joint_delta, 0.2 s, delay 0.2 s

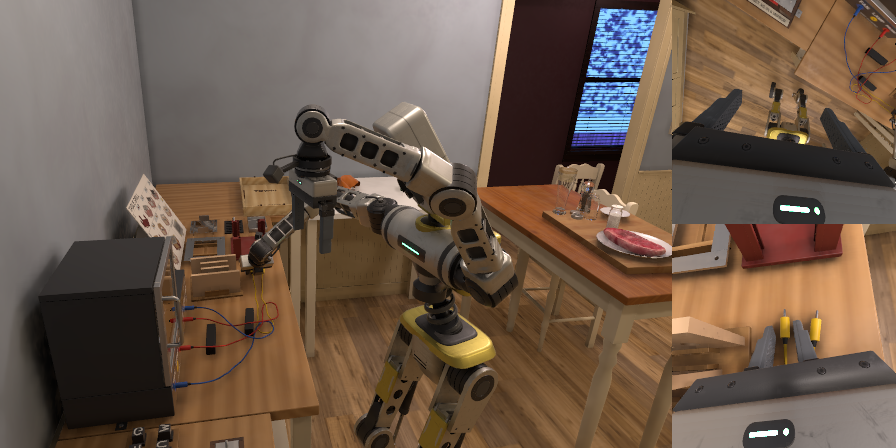R joints 73 83 -106 92 -138 77 123, 331 -641 15, -6 -70 -71, -100 9 0, 26. L joints 148 8 -135 47 -30 111 -154, 461 145 491, 0 0 -100, 0 -100 0, 110. Torso joints 444. Base. Camera 825 921 858, -44 -82 -37, -89 46 3

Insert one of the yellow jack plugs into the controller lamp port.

R497497499496499497503474 L498497500495500502499500 B500500500
